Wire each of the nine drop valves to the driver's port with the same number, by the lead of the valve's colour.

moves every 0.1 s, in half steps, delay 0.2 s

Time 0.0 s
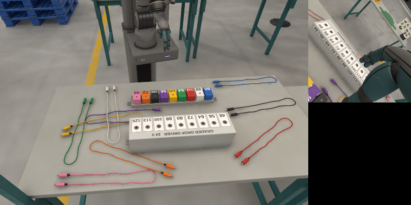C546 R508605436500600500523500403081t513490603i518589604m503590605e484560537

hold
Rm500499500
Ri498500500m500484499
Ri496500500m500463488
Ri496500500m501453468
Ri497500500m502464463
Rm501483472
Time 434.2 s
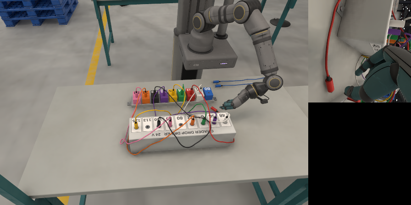C546 R579671408447570547432497427015t513520605i512558606m506537562e594586460

hold
hold
R490514505500504500500t499502500i500497500
R481528513500510500500t500503499i501496499
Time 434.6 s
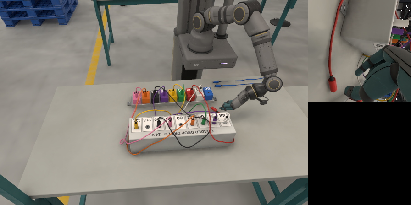C546 R579672408447570547432497427015t513520605i512558606m506537562e594586460

R475542518500514500500t500509498i501491498m500500499
R473548518500516500500t500501500i500498500m499500500
R473550518500512500500t501506499i501494499m500500499
R475548518t500498501i500503501m500500501
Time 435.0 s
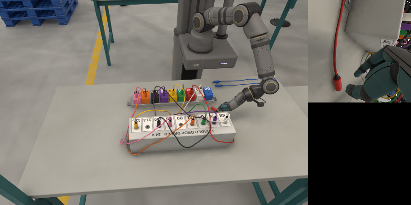C546 R576677411450570550428497431006t513526604i513552604m506537562e594589458

R481540513m500500501
R489530507
R494520504t500499500
hold
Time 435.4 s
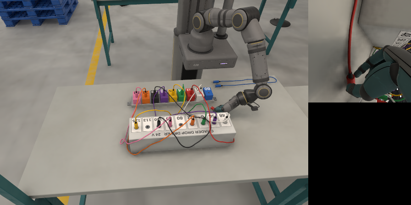C546 R573684413451570552425497433009t513524604i513554605m505537562e594592457

R498508502500500498500
Rt501504500i500495500
hold
R498508502
Rt501504500i501493499
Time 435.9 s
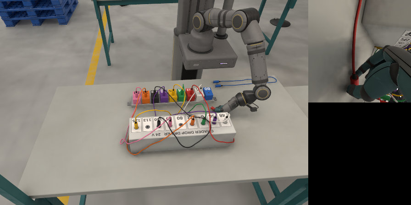C546 R573684413451570551425497433008t511525604i513554606m505537563e594592456

Rt501504500i501493499
Rt501504500i501492499
Rt502502499i501494498
Rt502509497i502488496m500500498
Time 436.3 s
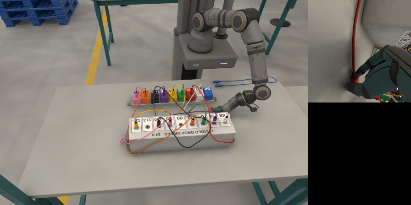C546 R573684413451570551425497433004t511528604i513553606m505537563e594592456

Rt503515494i504481492m500500497
Rt503516494i504479492
Rm500500497
Rm500500497
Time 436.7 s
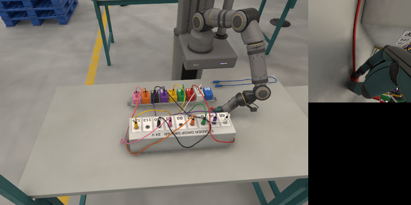C546 R573684413451570551425496433001t512531604i514552606m505537560e594592456

hold
Rm500500497
R508514501
R508510501
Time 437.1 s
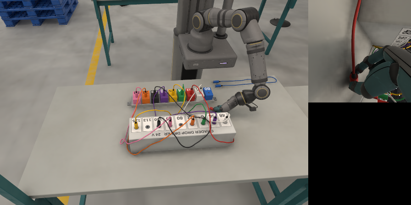C546 R572683413450570551425495434000t511531603i518550606m505537557e593592456

R508498501m500500498
R506484500
R504470500
R500452500i496484493m500501498
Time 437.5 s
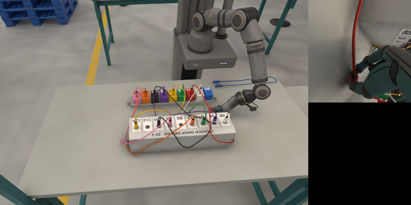C546 R573683413451570551425496434000t510531603i520549606m505537555e593591457

R498452500t506509497i494489495e497466516
R498466502t506505499i494493497
hold
hold
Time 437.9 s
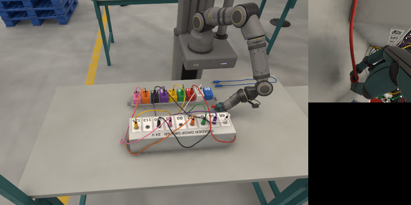C546 R573678413452571552425498433000t508531603i518549606m505538553e592587458

Rt501509497i501492497
hold
Rt499509497
R498484498
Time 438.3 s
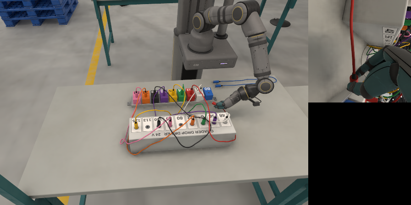C546 R573676413452571552425498433003t513528604i513550605m505538552e593586459

R500460498496498500500
R500424498488492499500t499508498i501491497
R502392496476486498500
R505368492468478496500
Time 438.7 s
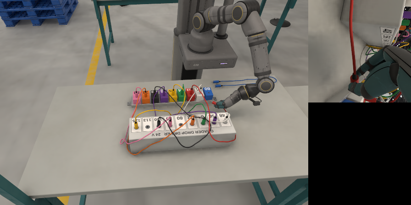C546 R573674413452571552425497433003t511529604i513550605m505538552e592584460

R505356488462474493500
R508354478461472491500
R512358465461472491500
R520374443461472489500
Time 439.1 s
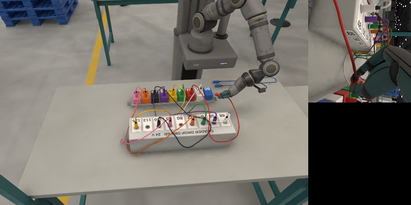C546 R574653411449579533433487427003t509528604i513550605m505538552e587566473

R528398420463472487500t501510497i502489497
R533428396465472486500t501512496i502487496
R533456378469472486500t502513495i503486495e509514483
R521480367471474484500t503515495i503485494
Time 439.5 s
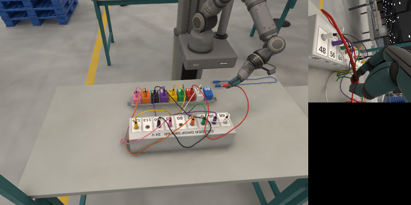C546 R577635401450587508444475421003t508529604i513549605m505538552e583560481

R502492362473476484500t503516494i502483493
R473498364475478482500t504516494
R443500370477480480500
R416500382479482479500i503483493
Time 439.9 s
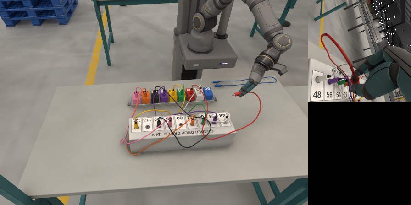C546 R581631381458590488452467419001t505530603i513548605m505538552e584564475

R395500396484484477500
R377500417486486477500
R362500438490490477500
R352502460492494475500
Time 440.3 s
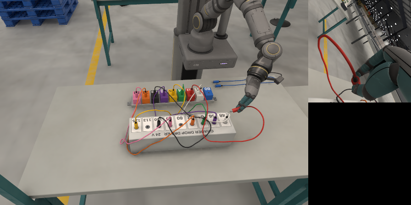C546 R569631363470592476456464418001t505530603i513548605m505538552e578568468

R347500475496498476500
R347498485498500474500t505514496i502486494
R346498491500504474500t505508498i501491497
R346498493500506472500t506506499i501493498
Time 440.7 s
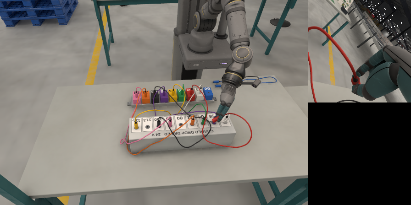C546 R551631356481594472455466418001t505530603i514548605m505538552e570568466

R346498497502508472500
R347498507504512472500
R350498524506514470500t503508498i501492497
R357502544506516470500e390528528
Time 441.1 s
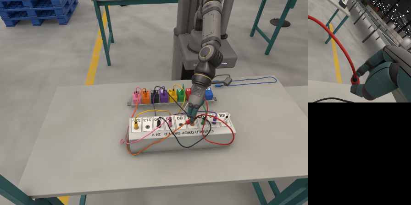C546 R528631355493596473448473419003t507528604i514549606m505538552e553570465

R363508561506518468500e393526541
R381532566506520468500e403530541
R404566559506522466500e418540530
R435590542506520470500
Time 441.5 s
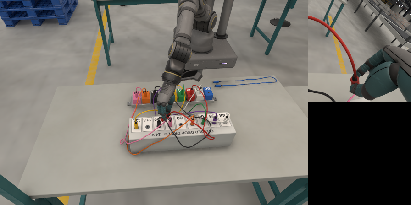C546 R504632361508597476437487423003t508528604i513549605m505538552e533576470

R462594525506514478500
R481574511503508488500
R494546506
Rt506508498
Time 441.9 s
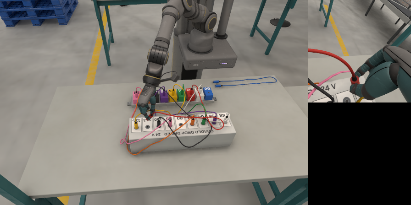C546 R494643368520595478429498429003t507528604i513549605m505538552e526581471

hold
hold
hold
hold
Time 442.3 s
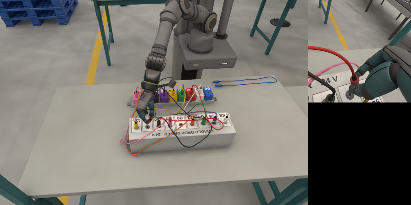C546 R493649369521595478428500430003t510528604i513549605m505538552e524583471

hold
R502502498
R502508498
R504512498
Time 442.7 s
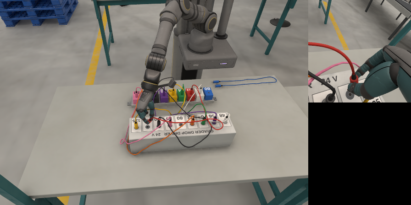C546 R493649369521595478428500430004t511528604i513549605m505538552e524583471

R504516498
R504520500
R504526500
R502524500
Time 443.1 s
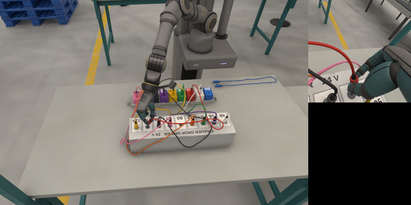C546 R494650368521595478428500430004t511528604i513549605m505538552e524584470

R502518498
hold
hold
hold
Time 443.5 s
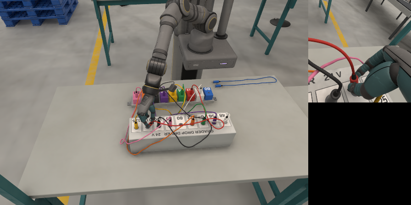C546 R494654368521595478428500430004t511528604i513549605m505538552e524585469

R498500502
R496502504
R489500507
R485498511
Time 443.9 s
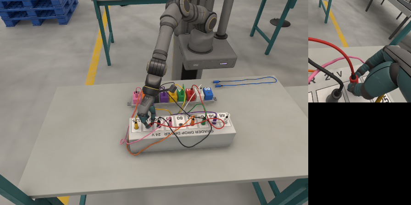C546 R494654368521595478428500430004t512528604i513549605m505538552e524585470

R483498515t501510497i501491497
R481498517t502511497i502489496
R483500515t502513496i502487495
R487500513t502515495i503486494
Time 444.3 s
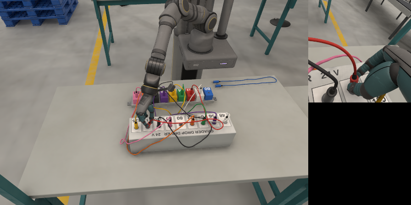C546 R492654370521595478428500430004t512528604i513549605m505538552e523585471

Rt502517494i503484494
R498500504t502518493i503483493
R502500498
R505498492t502518494
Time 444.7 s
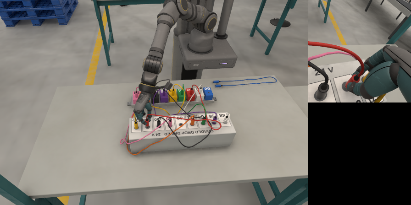C546 R490654372521595478428500430003t513528604i517548605m505538552e522584472

R507498490t504510497i492492496
R507500492t505503500i490497499
R504502496
R500506500i497491497
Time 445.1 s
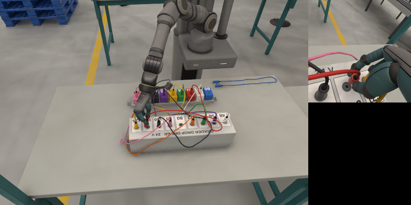C546 R491654371521595478428500430000t507533602i520548605m505538552e522585472

R498508502t505508498
R498508502
R498508502t503511497i501488496
Rt504512496i502486495
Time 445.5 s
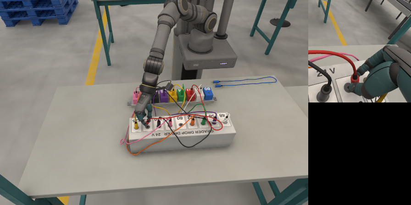C546 R491654371521595478428500430003t510529604i514550606m505538552e522585471

Rt503514495i502485494
Rt504516495i503484494
Rt504518494i503482493
Rt504519493i503482492
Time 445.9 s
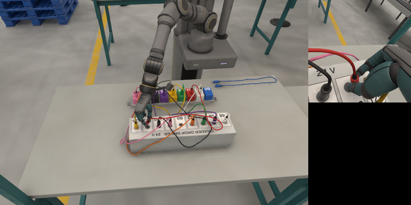C546 R491654371521595477428499430003t510528604i514549606m505538552e522585471

hold
Rt505517494
hold
R500502500
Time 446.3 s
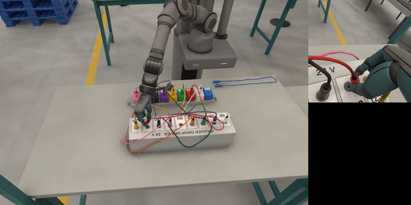C546 R491655371521595478428500430001t508529604i513549606m505538552e522585471

hold
hold
hold
hold
